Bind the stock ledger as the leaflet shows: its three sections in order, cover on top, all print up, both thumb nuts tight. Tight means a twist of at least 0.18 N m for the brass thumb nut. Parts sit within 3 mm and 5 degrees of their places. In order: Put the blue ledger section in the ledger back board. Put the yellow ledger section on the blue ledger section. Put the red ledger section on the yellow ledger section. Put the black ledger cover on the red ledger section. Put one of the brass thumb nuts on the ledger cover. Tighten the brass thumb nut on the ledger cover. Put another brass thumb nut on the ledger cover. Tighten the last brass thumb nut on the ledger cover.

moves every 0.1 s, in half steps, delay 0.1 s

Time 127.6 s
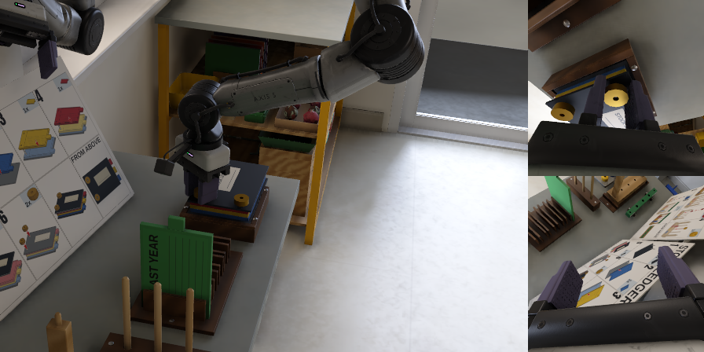C531 R414615515528557423428460444094e411635618 L486681534500600500430500572031e558598523

hold
L500498498500492500500
L500500498500454500500
L500500500500414500500
L500500502500392500500
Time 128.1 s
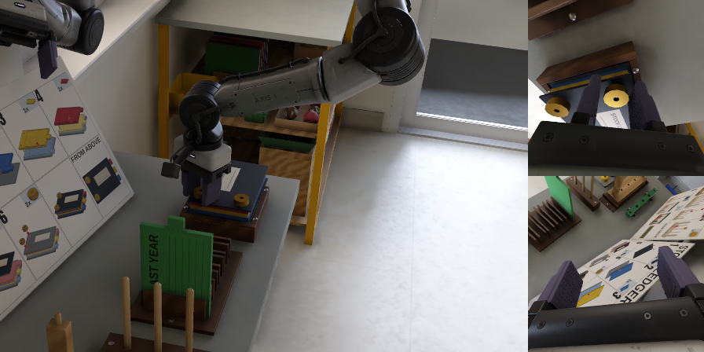C531 R414615515528557423428460444094e411635618 L486682534500600500416500554036e559600525

L500500500500388500500
L500500500500390500500
L500500500500390500500
L498500500500390500500
L498502500500390500500
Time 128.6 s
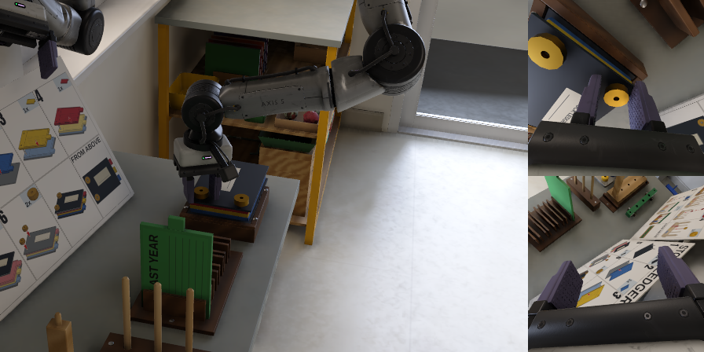C531 R414615515528557423428460444094e411635618 L486681534500600500410500457036e563610536

L500502500500390500500
L500500500500388498500
L500500500500388498500
L500500500498390500500
L500500500498390500500
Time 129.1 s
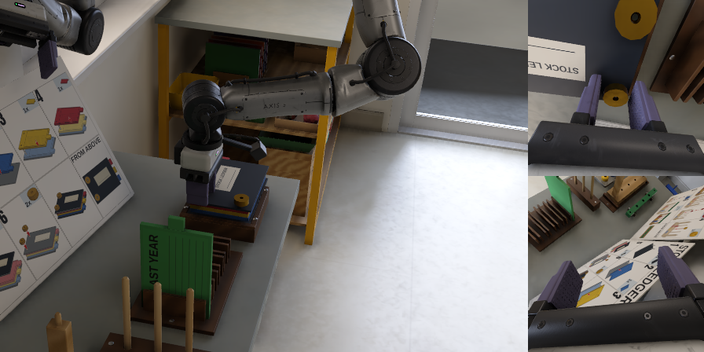C531 R414615515528557423428460444094e411635618 L485682534500600500490500400036e564619550

L500500500500390500500
L498500500500388500500e486530554
L500500500500388500500
L500500500500390500500
L500500502500390500500
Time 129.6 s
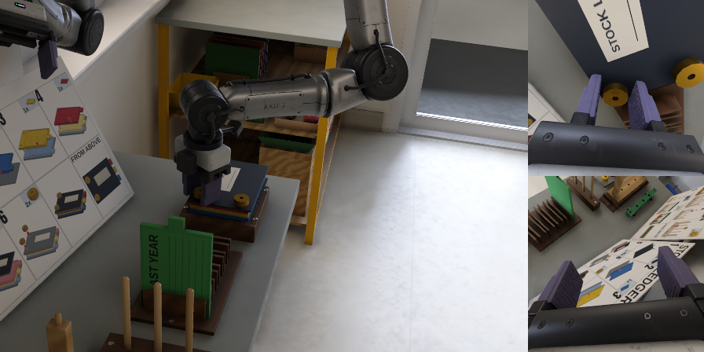C531 R414615515528557423428460444094e411635618 L486681534500600500580500440036e561627564

L498502502500390500500
L500500500500390500500
L500500500500390498500
L500500500500390498500e453514562
L498500500498390500500
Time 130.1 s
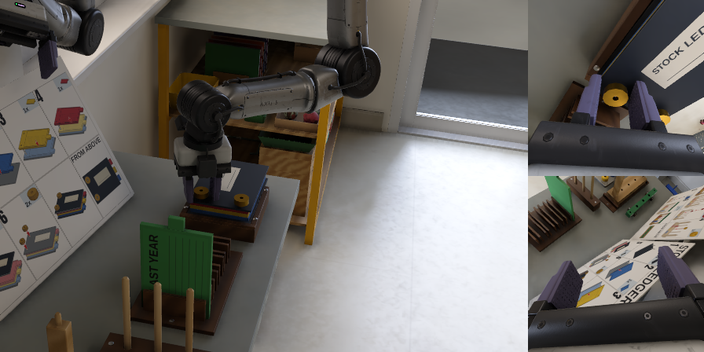C531 R414615515528557423428460444094e411635618 L486682534500600501593499537036e551634583

L500500498498390500500
L500500500500390500500
L498500500500390500500e433500555
L498500500500390498500
L500500500500396498463
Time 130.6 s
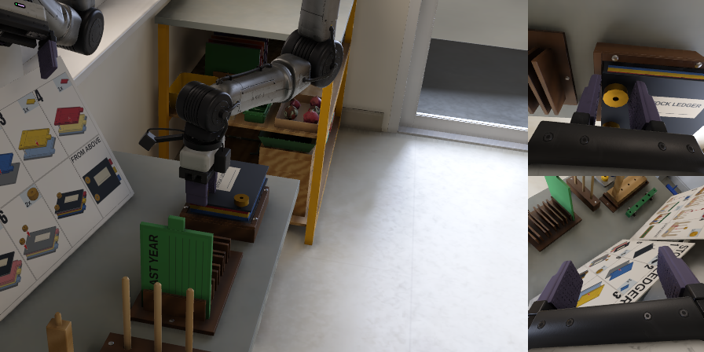C531 R414615515528557423428460444094e411635618 L486682534500600500517500599036e535636599

L498500500500424500500
L500500500498456500500e472494515
L502500498498482498500
hold
L498498500500500500500
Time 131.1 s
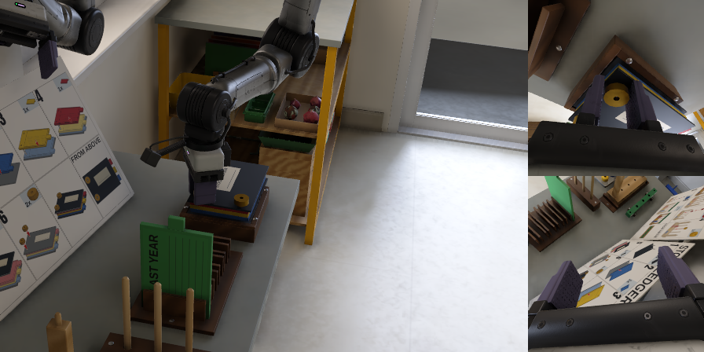C531 R414615515528557423428460444094e411635618 L486682534500600500468500595027e523634607

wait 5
L498496498
hold
hold
L498496498500546502500
L498498498500592500500e566512459
L498498498500612500500
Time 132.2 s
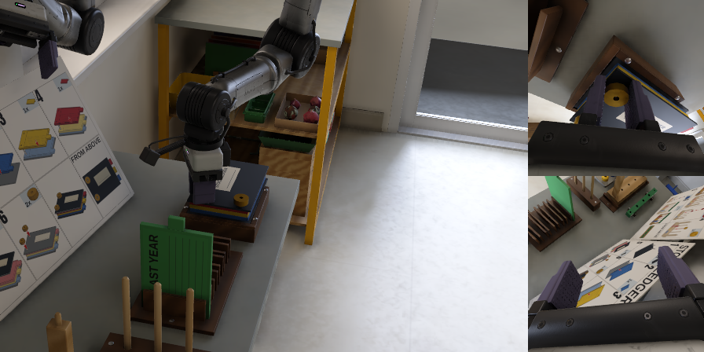C531 R414615516528557423428460444094e411635618 L486682534500600500479500598027e525634605

L498498500500614500500
L498498500500614500500e574500437
L498498500502612500500
L498498500502612500500
L498498500502612500500
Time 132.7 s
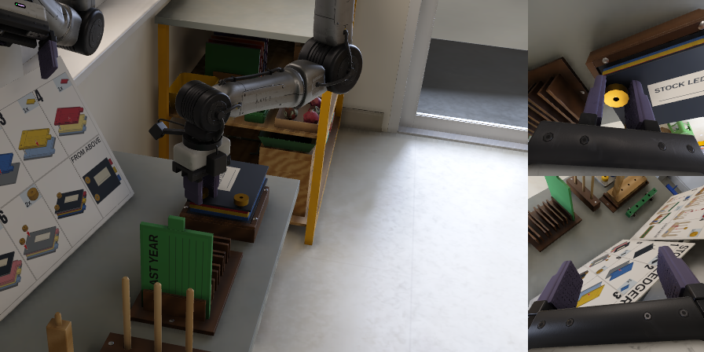C531 R414615515528557423428460444094e411635618 L485682534500600499574500567026e545635590

L500498500500612500500e552482429
L500498500500612500500
L500498500500612500500
L500498500500612500500
L500498500500612500500
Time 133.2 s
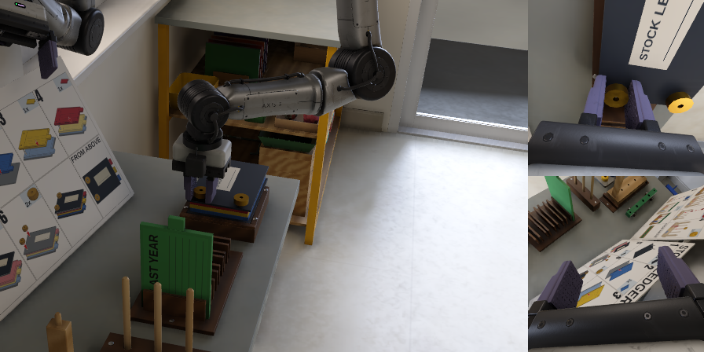C531 R414615515528557423428460444094e411635618 L485682534500600499595500470026e558631572

L500498500500612500500
L500498500500614500500
L500498500500608500500
L500498500500582500500
L500498498500554500500
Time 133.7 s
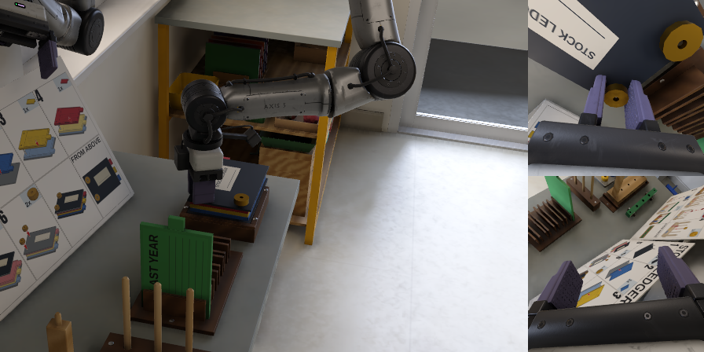C531 R414615515528557423428460444094e411635618 L485682534500600499523499403026e563623556

L500500498500540500500
L500498498500536500500
L500498498500538500500
L500498500500542500500
L500498500500568500500e503474461
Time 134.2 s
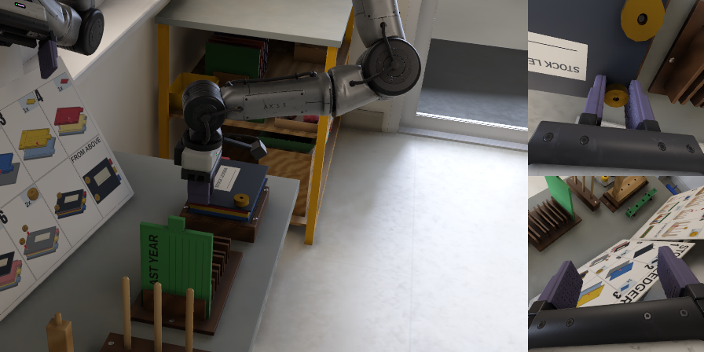C531 R414615515528557423428460444094e411635618 L485682534500600500481500402026e564619550

L500498500500596500500
L500498500500610500500
L500498500500612500500
L500498498500612500500
L500498498500612500500
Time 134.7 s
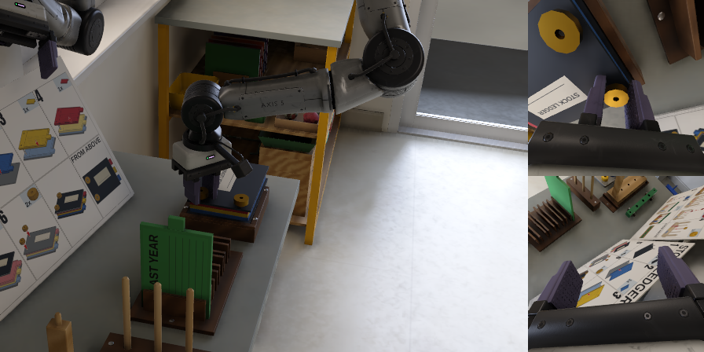C531 R414615515528557423428460444094e411635618 L485682534500600500414500448026e563611538

L500498498500614500500
L500498500500614500500
L500498500500612500500
L500498500500606500510
L500498500500568500500
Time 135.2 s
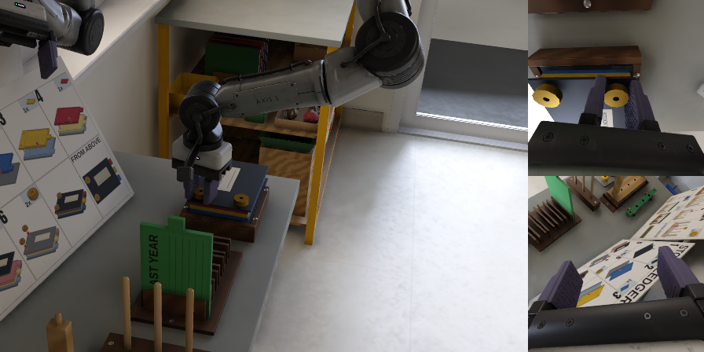C531 R414615515528557423428460444094e411635618 L485682534500600500412500548026e559601526

hold
hold
hold
hold
L500500500500492500500
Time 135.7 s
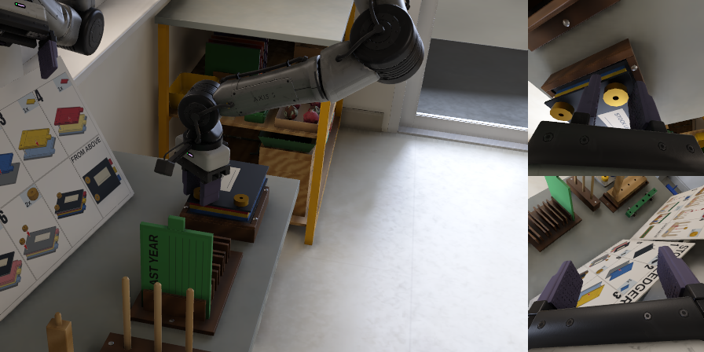C531 R414615515528557423428460444094e411635618 L485682534500600500430500572036e557598523

L500500500500456500500
L500500500500416500500
L500502500500396500500
L500502500500392500500
L500500500500390500500
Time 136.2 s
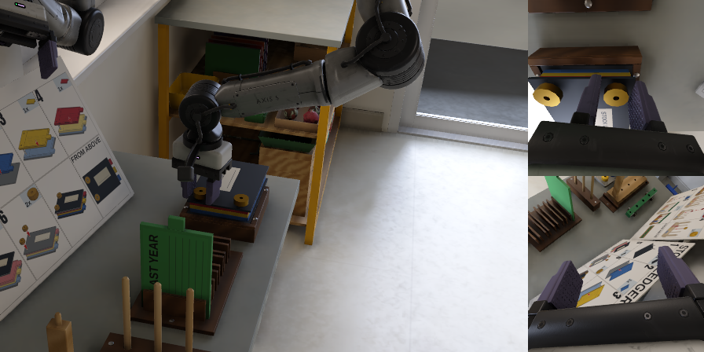C531 R414615515528557423428460444094e411635618 L485682534500600500404500528036e560604529

L500500500500390500500
L500500500500392500500
L500500500500392500500
L500500500500392500500
L500500500500392500500
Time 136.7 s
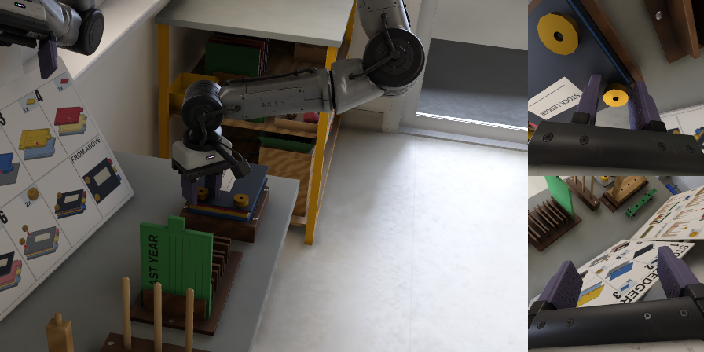C531 R414615515528557423428460444094e411635618 L485682534500600500425500434036e564613540

L498500502500392500500
L498500500500392500500
L500500500500392500500
L500502500500392498500
L500502500500392498500
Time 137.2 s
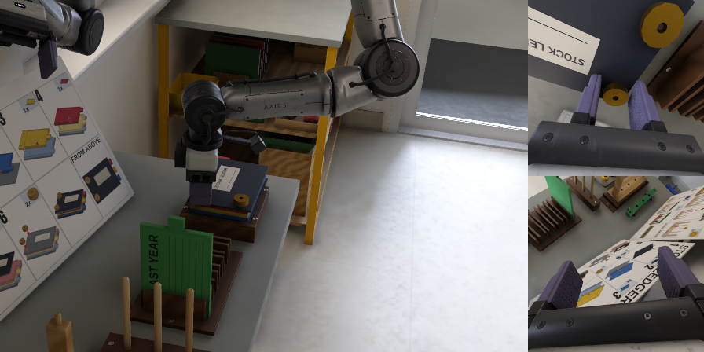C531 R414615515528557423428460444094e411635618 L485682534499600500516500401036e564622554

L500500500498392500500
L500500500498392500500e482526556
L500500500500392500500
L498500500500392500500
L498500502500392500500
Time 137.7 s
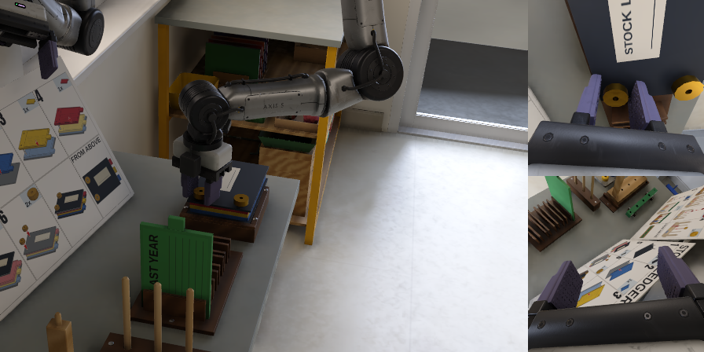C531 R414615515528557423428460444094e411635618 L485682534500600500592500460036e559630570

L500500502500392500500
L500500500500400498463
hold
L500500500500494500500e502498498
L502500498498510500500
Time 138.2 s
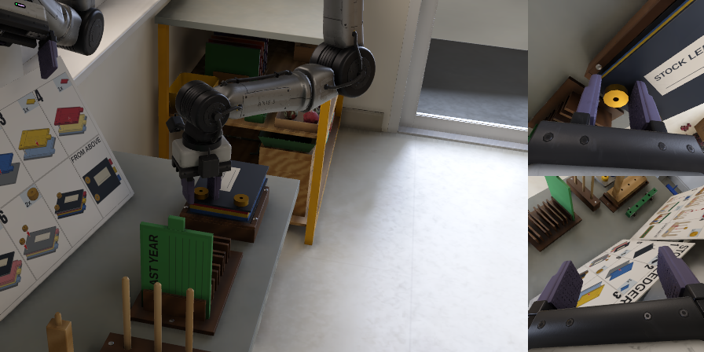C531 R414615516528557423428460444094e411635618 L485682534500600500591499542034e549635585

hold
L500500500500502500500
hold
hold
hold
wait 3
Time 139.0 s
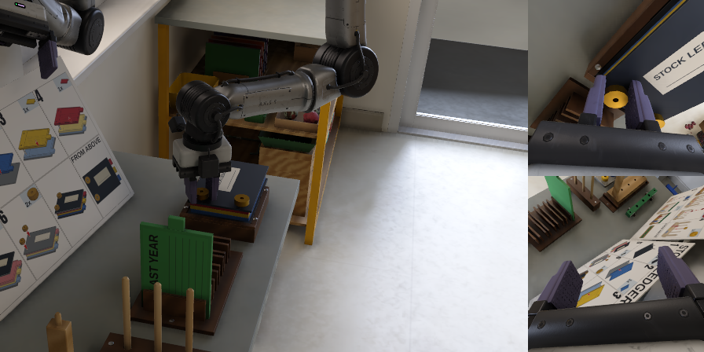C531 R414615515528557423428460444094e411635618 L485682534500600500592500538027e550634584

hold
L500502500500546500500
L500502500500590500500
L500502500500608500500
L500502500500610500500
L500502500500610500500
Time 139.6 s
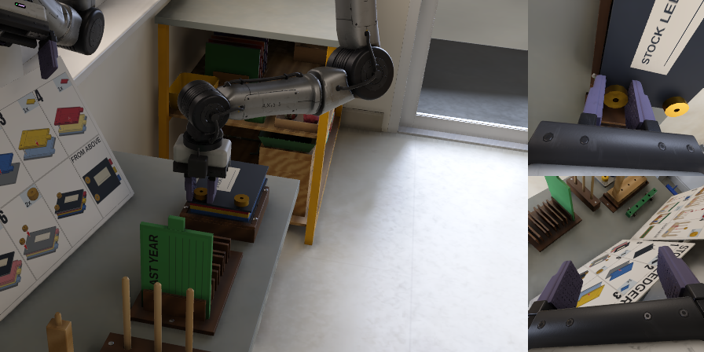C531 R414615515528557423428460444094e411635618 L486682534500600500597500478027e556631575

L498502500500610500500
L498502500500610500500e523470430
L498502500500610500500
L498502500500610500500
L498502500500610500500
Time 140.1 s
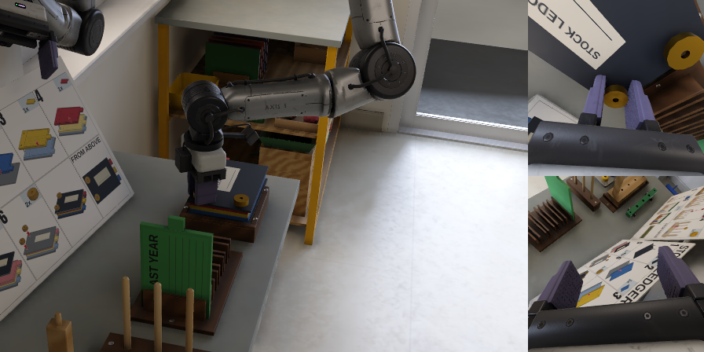C531 R414615515528557423428460444094e411635618 L486682534500600500533500406027e563624558

L496502503500610500500
L496502503500610500500
L496502503500610500500
L499502504500610500500
L500502502500608500500
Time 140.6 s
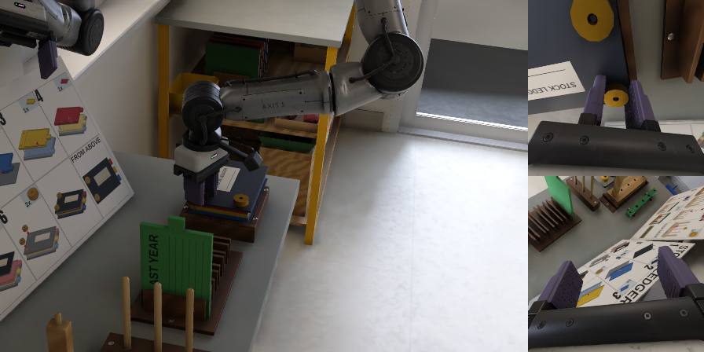C531 R414615515528557423428460444094e411635618 L485682534500600500438500422027e564616543

L500502502500606500500
L502502502500582502500
L500500500500484500500
hold
L498500502500476500500
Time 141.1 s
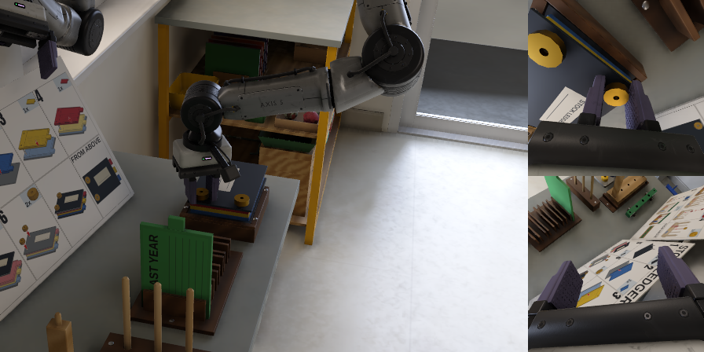C531 R414615515528557423428460444094e411635618 L485682534500600500411500455028e563610536

hold
hold
L500500500500508500500
L500500500500516500500
L500500500500522500500
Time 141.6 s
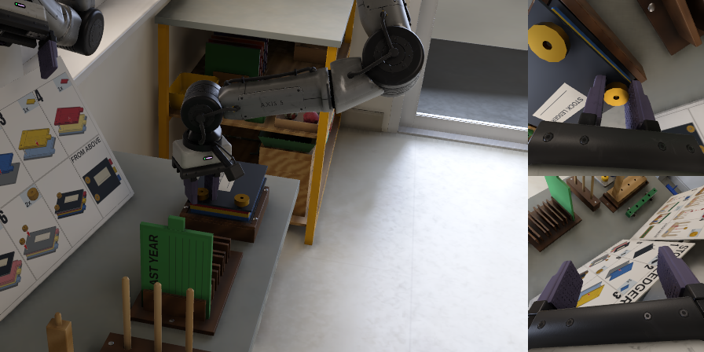C531 R414615515528557423428460444094e411635618 L485682534500600500410500456027e563611537

L500500500500522500500
L500500500500514500500
hold
hold
L500500500500544500500
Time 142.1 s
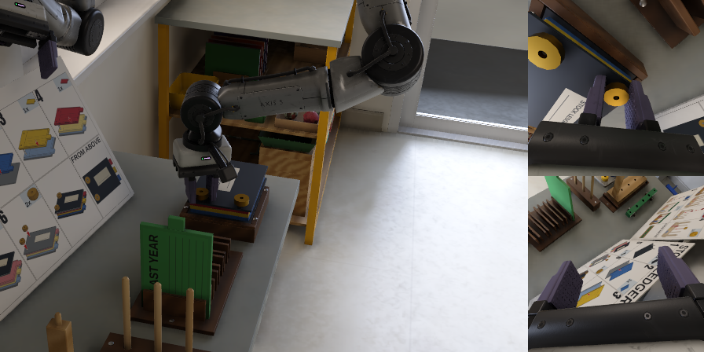C531 R414615515528557423428460444094e411635618 L485682534500600500406500467027e563610536

L500500500500586500500
L500500498500604500500
L500500498500598500515
L498500498500564500500
L498500500
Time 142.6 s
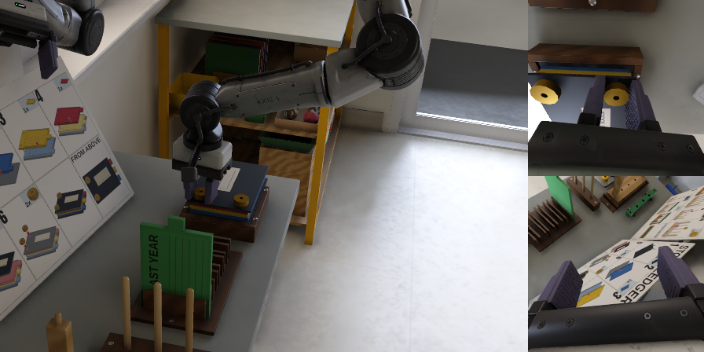C531 R414615515528557423428460444094e411635618 L486682534500600500407500538028e560603528

hold
hold
hold
L500498500
L500484500
L502464500500500500540
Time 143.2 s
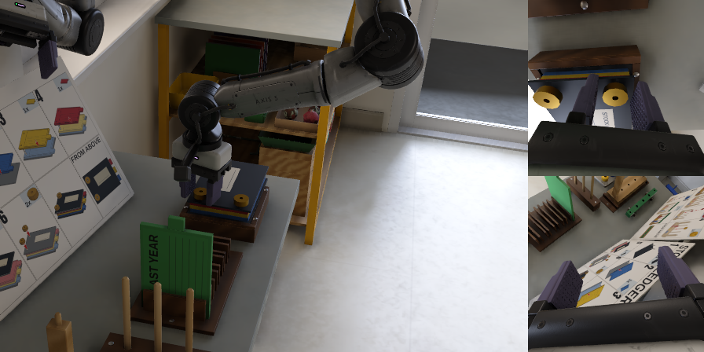C531 R414615515528557423428460444094e411635618 L485682534500600500409500542042e560602527

L510444500498496500540
L523432502496492503540
L546440506491482506540
L567454508487474507540
L577468510485470507540
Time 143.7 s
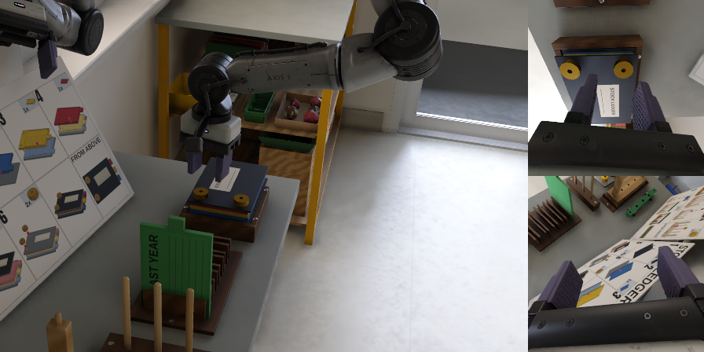C531 R414615515528557423428460444094e411635618 L490668535498600496407499536049e568597526

L577470510483470507536
L577470510483470507500
L577470510485470507500
L577472508485470507500
L575472508485470507500
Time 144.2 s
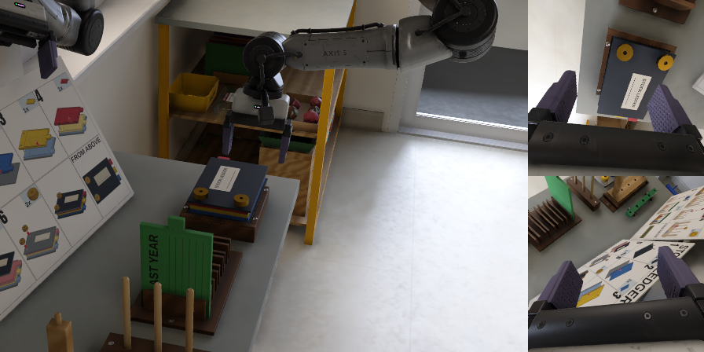C531 R414615515529557423428460444094e411635618 L511659537494598481400496509094e591591536

L569474509485472507500
L560476507487476505500
L544482504491482504500
L529488503494488503500
L515496501
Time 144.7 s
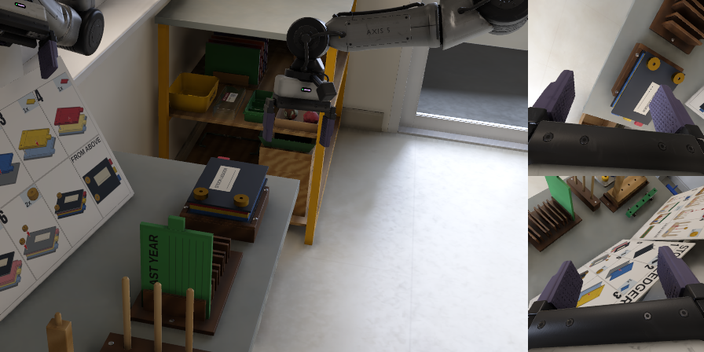C531 R414615515529557423428460444094e411635618 L528652539495595468401490487094e607583548

hold
hold
hold
L493506497502486502460
L485514495507470505460
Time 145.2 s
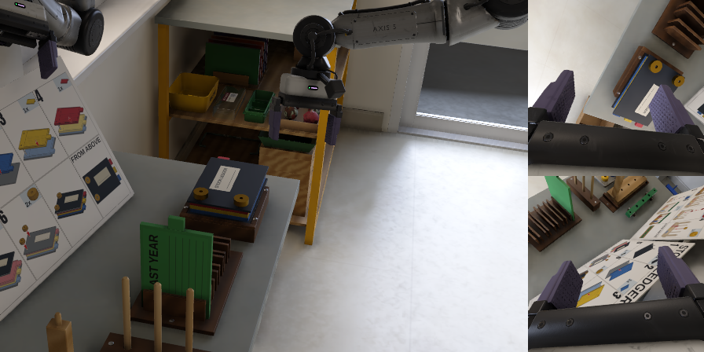C531 R414615515528557423428460444094e411635618 L529652539495594467402489483094e609582549

L472526491514450508460
L463534487520434508460
L457538486522424510460e449548479
L455538486522420510500
L452540485523418512500
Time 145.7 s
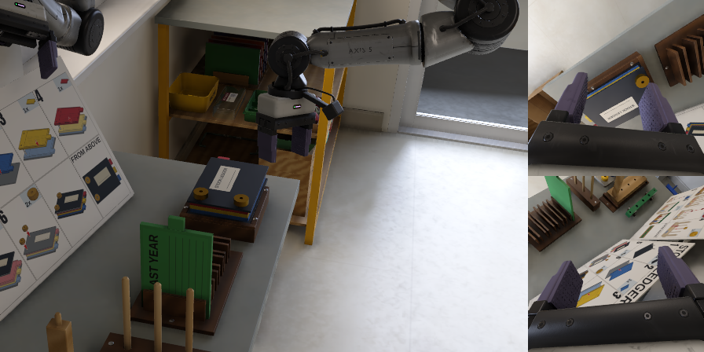C531 R414615515528557423428460444094e411635618 L521660536503598481427489433061e600592546

L450542485523420512500
L448550483520434508500
L445558480513450506500
L454556482507474505500
L469548488
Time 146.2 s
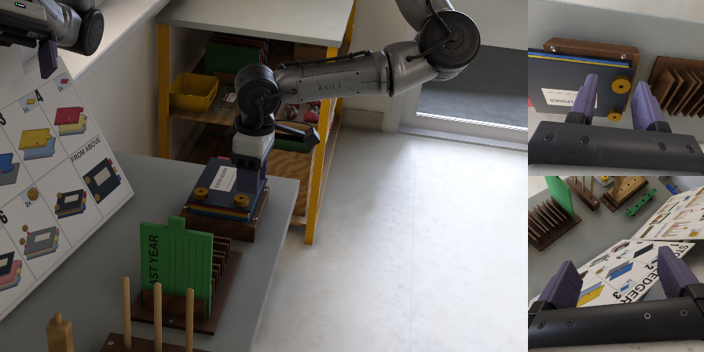C531 R414615515528557423428460444094e411635617 L507673531500600500478500402043e586605546

L487536494
L496528499500502500460
L500516500500512500460
L502504500498520500460
L502500498498516500500
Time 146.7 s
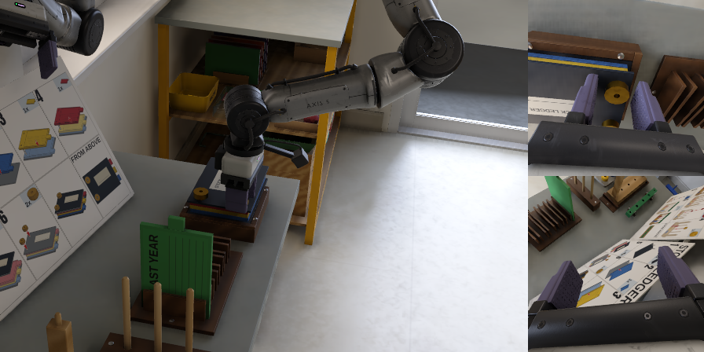C531 R414615515528557423428460444094e411635617 L504681530500600500474500403043e580610546

L500500500500506500461
hold
hold
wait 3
L500500500500530500500
L500500500500558500500
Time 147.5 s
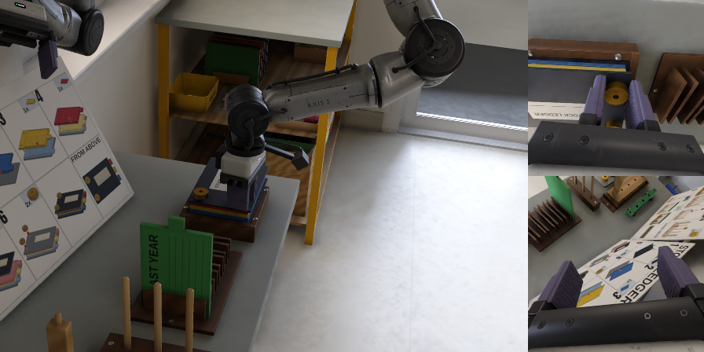C531 R414615515528557423428460444094e411635617 L504681530500600500469500405027e580609545

L500500500500570500500
L502500500500568500500
L502500500500544500500
hold
L500498500500504500500
